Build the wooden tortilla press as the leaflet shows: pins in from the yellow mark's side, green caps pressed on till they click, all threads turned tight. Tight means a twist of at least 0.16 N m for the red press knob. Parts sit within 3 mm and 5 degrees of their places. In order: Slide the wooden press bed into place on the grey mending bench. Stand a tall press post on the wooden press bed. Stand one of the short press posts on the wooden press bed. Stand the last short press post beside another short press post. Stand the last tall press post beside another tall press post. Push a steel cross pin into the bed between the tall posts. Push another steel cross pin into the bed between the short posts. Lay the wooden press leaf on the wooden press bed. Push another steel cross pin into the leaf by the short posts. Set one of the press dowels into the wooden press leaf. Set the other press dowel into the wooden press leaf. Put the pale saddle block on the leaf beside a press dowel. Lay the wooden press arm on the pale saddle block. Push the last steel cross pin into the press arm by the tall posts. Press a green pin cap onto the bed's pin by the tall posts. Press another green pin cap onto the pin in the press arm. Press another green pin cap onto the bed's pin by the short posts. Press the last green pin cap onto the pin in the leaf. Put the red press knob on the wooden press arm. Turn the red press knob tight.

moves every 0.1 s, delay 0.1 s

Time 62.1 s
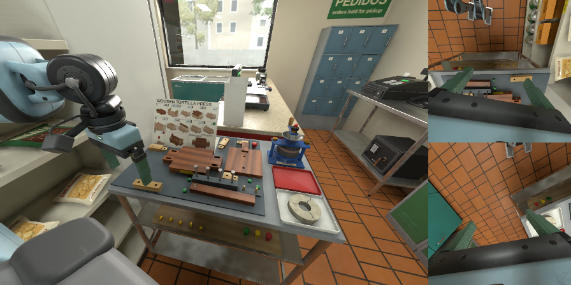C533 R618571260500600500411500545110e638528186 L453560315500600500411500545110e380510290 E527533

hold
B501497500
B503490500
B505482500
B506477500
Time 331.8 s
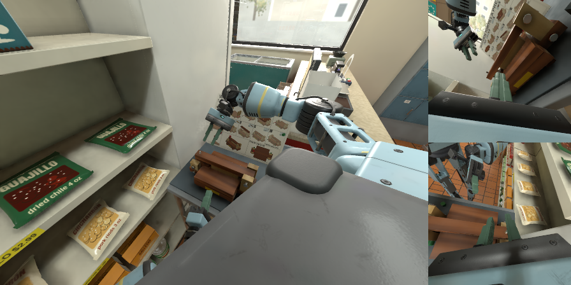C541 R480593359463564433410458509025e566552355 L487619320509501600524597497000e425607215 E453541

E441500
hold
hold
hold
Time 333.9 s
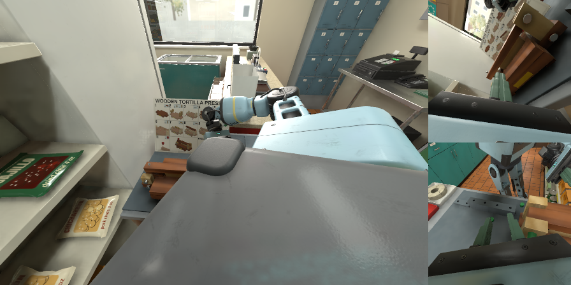C541 R519617352527553420407492464034e564551363 L464619312482501598524597503000e432607195 E438541

R525543477499495493500
R515537480499495494500e489510502
R507526488500497496500
R503515495
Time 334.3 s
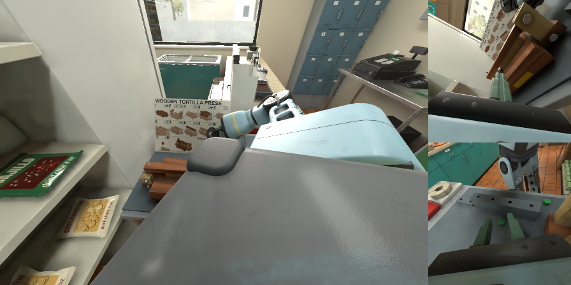C541 R527632344537549421409500458034e561555363 L464619312482501598524597503000e432607195 E438541

R502507498
hold
hold
hold
hold
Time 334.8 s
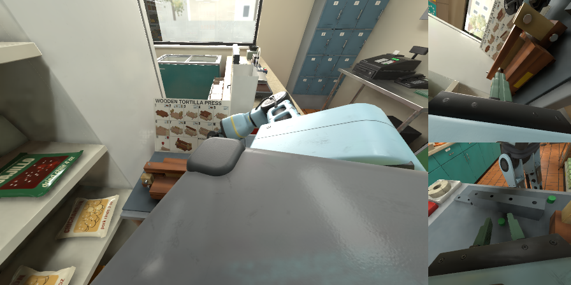C541 R528634343537550421409500458034e561556363 L464619312482501598524597503000e432607195 E438541

hold
R501504498
R502508495
R503512493
R503514492
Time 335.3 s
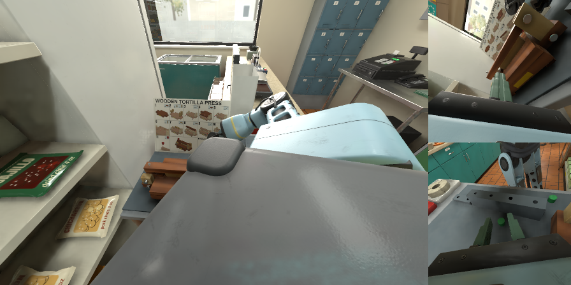C541 R528637342537550421409500458034e560557363 L464619312482501598524597503000e432607195 E438541

R503513493
R503510495
hold
R500501499
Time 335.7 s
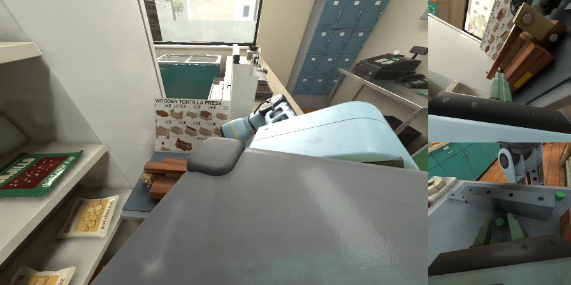C541 R530642339537550421409500458034e560559363 L464619312482501598524597503000e432607195 E438541

R500500500500500501466
R500500500
hold
hold
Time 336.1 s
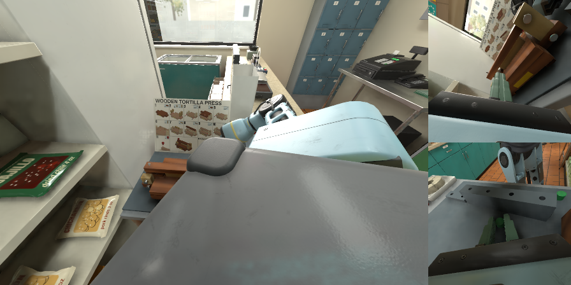C541 R530642339536550421409499458017e560559363 L464619312482501598524597503000e432607195 E438541

hold
hold
R500496500 L492499505499500496500
R499489501501500499500 L482497513497500491500
R498479507503503497500 L469497525493500483500e479474519
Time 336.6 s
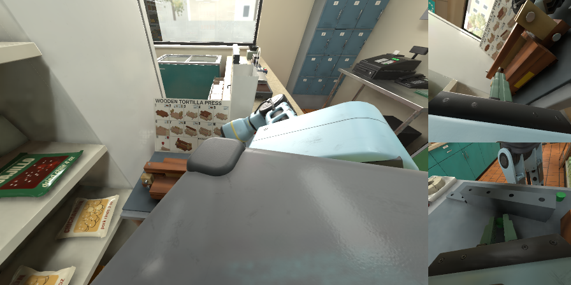C541 R529640339537550422409500458016e561558363 L460619315482504598530595501000e430606196 E438541

R496469515505506494500 L459498534489499475500e475465526
R492462525508511488500 L456503534487497469500e480466524
R487460532511516483500 L458510528485495465500e481463524
R477464533512519481500 L460521515484493465500e481464518
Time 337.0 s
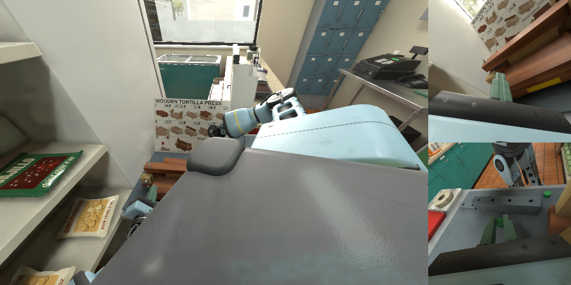C541 R526624349533554423405520474016e565551363 L441620328485529595569572489000e421591207 E438541

R467470531513520480500 L462532504484491466500e486473511
R458479526513520479500 L472542497486490471500e496488507
R454486522513521479500 L484542496488490477500
R457492516512522479500 L494532499492494486500
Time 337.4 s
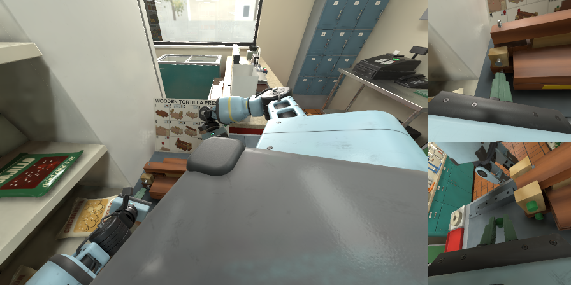C541 R508614361527560425414550510016e555552365 L429636329490553584594533491000e418584211 E438541

R460495511512524479500 L499517504496497494500
R465498507512525479500 L501507503
R467499504512525479500
R470500503511525480500 L500500499500500500500
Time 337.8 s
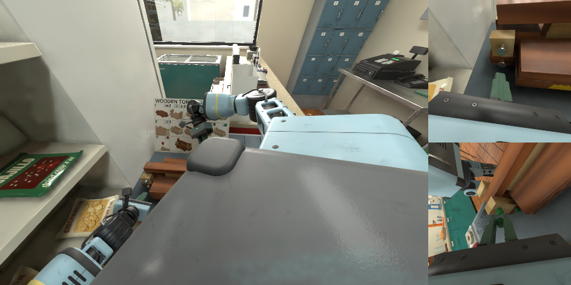C541 R492613365520566428445568548016e544553366 L428641330490556582596527493000e420584213 E438541

R471501502510525480500
R472503503510526480500e485496500
R472504503510527481500e484495501
R472505503509527481500
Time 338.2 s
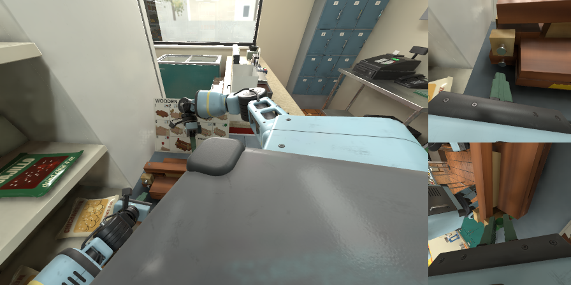C541 R480614366512572432490569572016e537552367 L429640329490556582596527493000e420584213 E438541

R472506503508528481500
R470507503508529481500
R467507504507529482500
R461508504506529483500
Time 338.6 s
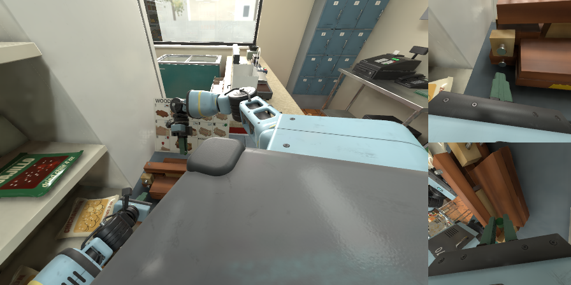C541 R466616368506577437541556572016e528553366 L429640329490556582596527493000e420584213 E438541

R455508505506530483500
R453509506506530483500
R454510507505531484500
R460512507504531485500
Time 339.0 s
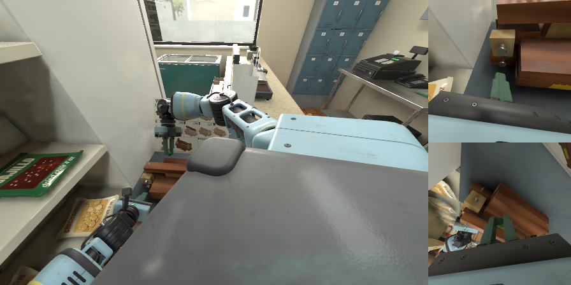C541 R446620371498582443581535547016e509555361 L429640329490556582596527493000e420584213 E438541

R469515506503530485500
R477520503503530486500
R484524499502528487500
R492528494501522490500
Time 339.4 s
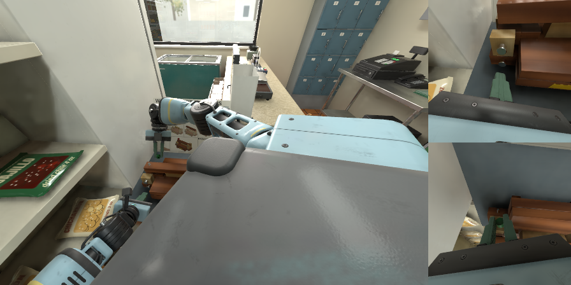C541 R435628372491585449599514507016e498559354 L429640329490556582596527493000e420584213 E438541

R497530490501515494500
R500524492501508497500
R501515496
R500507498
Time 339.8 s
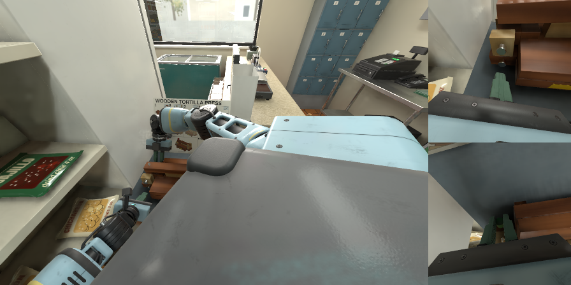C541 R434639368489587451599508493016e500564354 L429640329490556582596527493000e420584213 E438541

hold
hold
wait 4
L501500502
R500500499 L501500504
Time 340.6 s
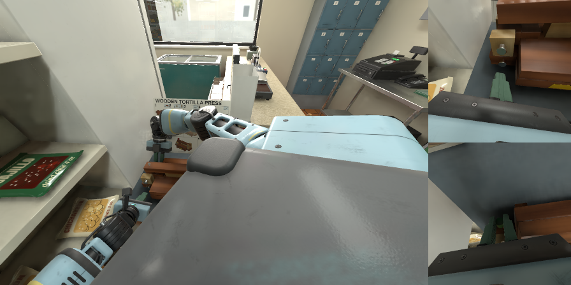C541 R434639368489587451599508493016e499564354 L429640330490556582596527493000e420584213 E438541

R500500498501500500500 L501500507
R500500498 L501500508
R500500497 L501500507
R500501495 L501501506500500499500
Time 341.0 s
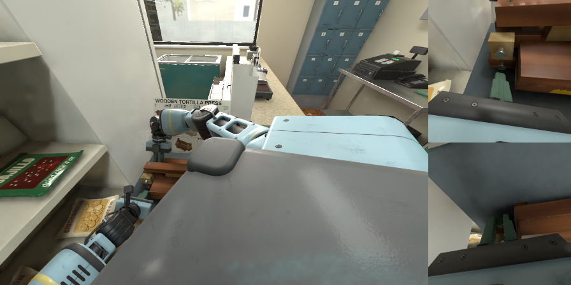C541 R434639367489587452599508493016e501563355 L429640333490556582596527493000e422583216 E438541

R500500494 L500501505
R500500493 L500500505
R500500491 L500500506
R499500491 L501500508
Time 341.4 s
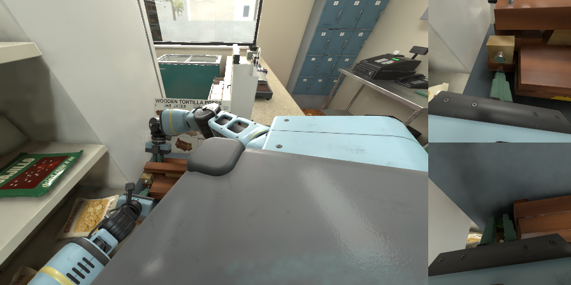C541 R434640365489587452599508493016e503562356 L429641335491556582596526493000e423582219 E438541

R498500488e502495502 L502498511
R497500486499499500500 L504497514
R497501485
R497502487
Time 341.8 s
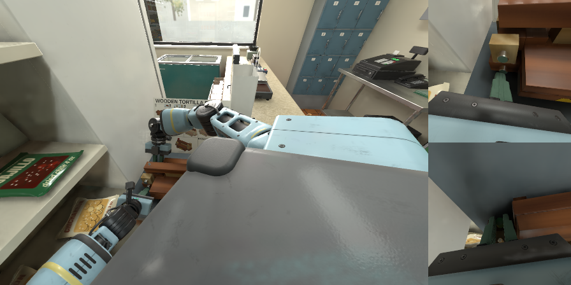C541 R435639365489589455599508492016e505560358 L428642335489558581596527494000e423582220 E438541

R497502490 L506495510
R497502493 L506495506
R498502496 L504497504
R499502497 L502498503
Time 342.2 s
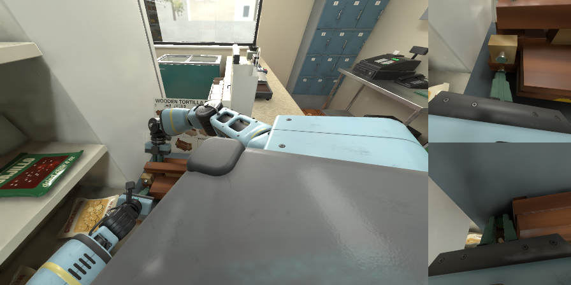C541 R434639364489588454599508492016e503561357 L429641335490557582596527493000e423582219 E438541

R499501498
hold
hold
R500501499 L501499500
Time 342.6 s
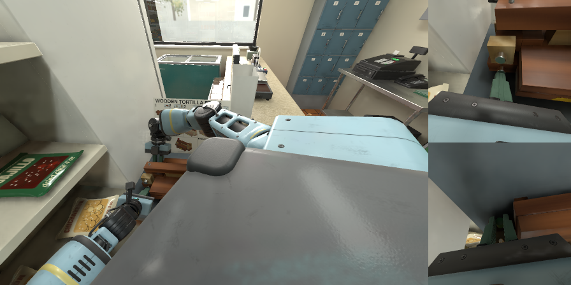C541 R434639365489588453599508493016e503561357 L429641335491556582596527493000e423582219 E438541

R500501500 L501499496
R500500502 L500500492
R500500503 L499500489
L499500490
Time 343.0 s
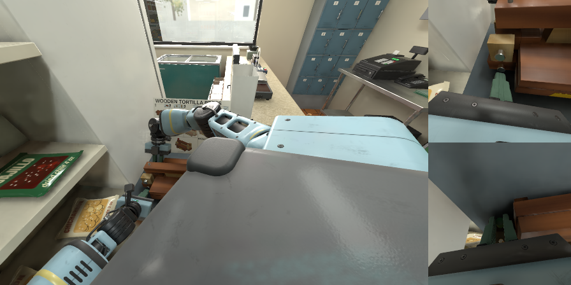C541 R434639365490587452599508493016e502562356 L429640332491556582596527493000e421583216 E438541

L499501493
L500500497
hold
L500500500
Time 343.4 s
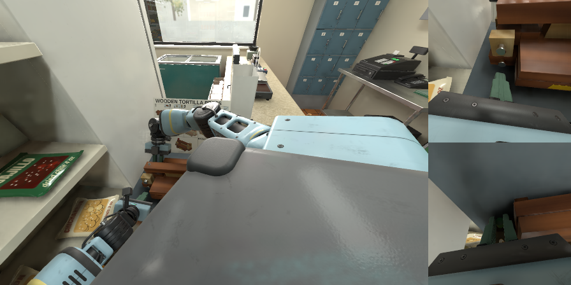C541 R434639365490587452599508493016e502562356 L429640330491556582596527493000e420583214 E438541

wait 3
R500500501
R500500500500500500510
R500500500500500500508
hold
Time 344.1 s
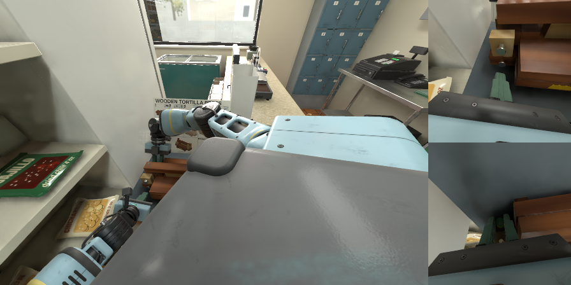C541 R434640364490587452599508493026e502562356 L429640330491556582596526493000e420583214 E438541

hold
hold
hold
R500493502
R501484505500499500500
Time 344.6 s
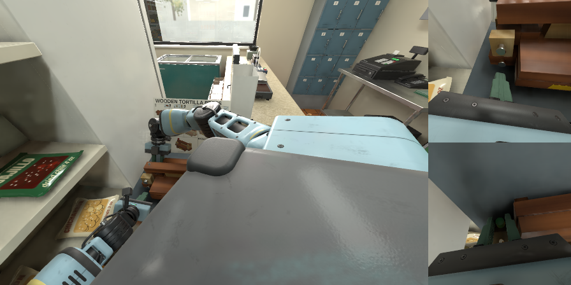C541 R434638365490587452599508493024e503561356 L429640330491556582596526493000e420583214 E438541

R501475509501496500500
R501469511501492499500
R505461505502488499500
R511458495502485499500
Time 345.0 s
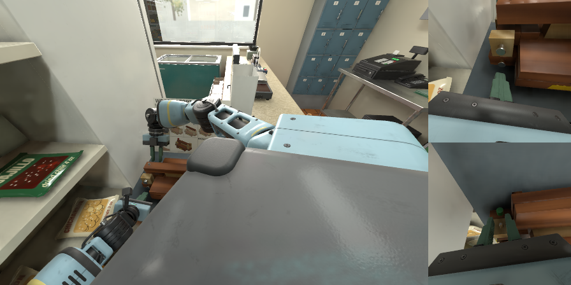C541 R435625368496588453600507505024e503554358 L429640330491556582596526493000e420583214 E438541

R521462484503484499500
R527471475503484498510
R533480469502481498500
R538487462502477497500
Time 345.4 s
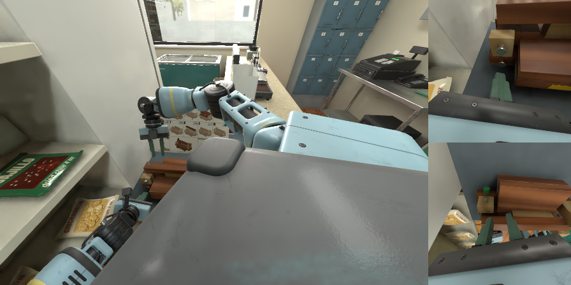C541 R446611358509590457595505530034e514544363 L429640330491556582596527493000e420583214 E438541

R539495456502478497500e525489507
R537500453502482497500e521492505
R537505453501480497500e514497503
R538511456501474496500e503501500
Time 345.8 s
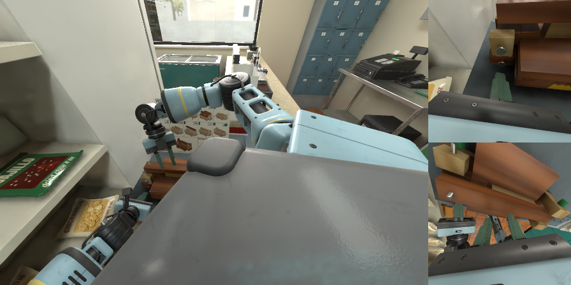C541 R463611339525591466581499559034e524541366 L429640330491556582596527493000e420583214 E438541

R537516463502470494500e493503498
R535518472502467493500e487505497
R535517479501465492500e484506497
R534512486501465492500e483504496
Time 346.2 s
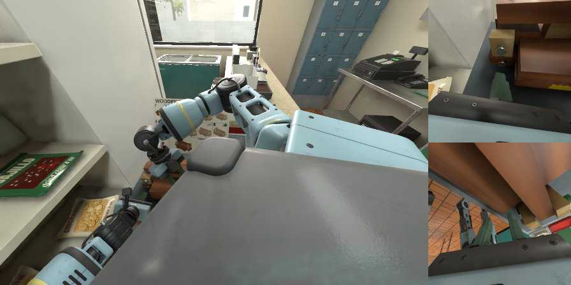C541 R479618325546588487542491590034e519543365 L429641330491556582596526493000e420583214 E438541

R531510490501465491500
R528511491500465490500
R525512491500466488500
R521511491500467487500
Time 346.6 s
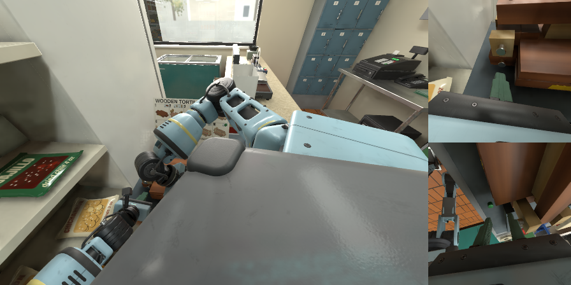C541 R492623321559579516489488599034e510546362 L429640330491556582596527493000e420583214 E438541

R515510491499468486500
R510510491499468485500e462512479
R507513491499473487500
R505517491499481491500
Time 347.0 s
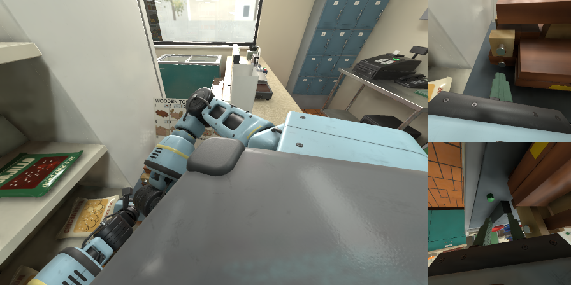C541 R497628318560567544444497582034e494552354 L429640330491556582596527493000e420583214 E438541

R504518494499489494500
R503515499
R502510501500499500500
hold
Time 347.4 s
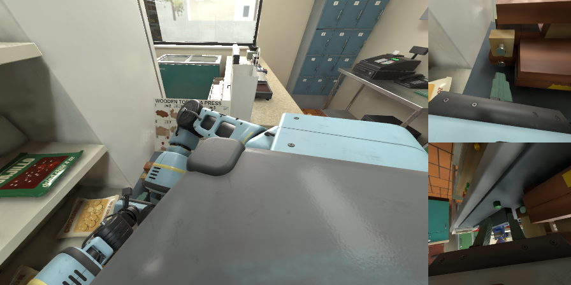C541 R499634316559564550435501576034e491558350 L429641330491556582596527493000e420583214 E438541

hold
hold
hold
R502504501
R504508502
